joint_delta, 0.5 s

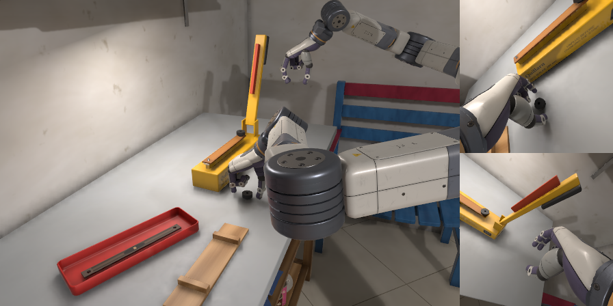R joints 93 56 -71 101 -109 84 -138, 600 -274 224, 0 0 -100, 100 3 0, 44, tips 15 17 125, 24 76 125, 6 76 125, -10 40 66, -22 39 60. L joints 82 41 -92 109 46 -74 77, 577 133 21, 0 0 -100, -100 -4 0, 36, tips 15 -13 125, 15 -85 126, 6 -44 74, -10 -40 66, -21 -39 59. Torso joints 585. Base. Camera 225 806 475, 46 -78 -41, -87 -50 -3

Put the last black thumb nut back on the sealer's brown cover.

R500500500500500500500501t500500500i500500500m500501500r500500500l500500500 L496500498499495503502491t500493500i500504500m500500500r500500500l500500500 B500500500
